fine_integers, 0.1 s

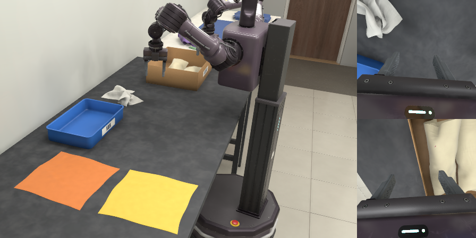R 330 -239 172, 0 0 -100, 100 2 0, 90. L 415 196 177, 0 0 -100, -89 -45 0, 70. Base. Camera -441 1762 845, 37 -81 -45, -90 -44 6
33002,-23929,17206,-22018,-22388,40,9028,41500,19556,17686,26774,-16410,37,6991,0,0,0

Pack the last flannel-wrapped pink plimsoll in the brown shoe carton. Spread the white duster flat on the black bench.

32905,-23763,17281,-22030,-22408,46,9028,41412,19723,17708,26769,-16405,73,6991,-1720,4456,800
